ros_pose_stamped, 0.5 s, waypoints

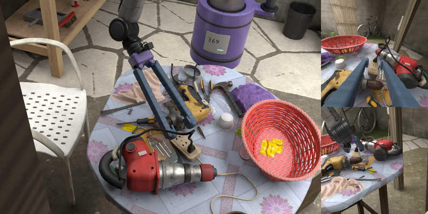R 855 -21 91, 48 70 -52, 82 -57 0, 65. Camera 1755 91 1047, -71 -15 -69, -28 96 8
pose: {position: {x: 0.8551, y: -0.0211, z: 0.0905}, orientation: {x: -0.772, y: -0.406, z: -0.433, w: 0.227}}
gripper: {position: 0.0646}

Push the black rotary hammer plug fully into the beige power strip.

pose: {position: {x: 0.8366, y: -0.0482, z: 0.1692}, orientation: {x: -0.773, y: -0.408, z: -0.429, w: 0.229}}
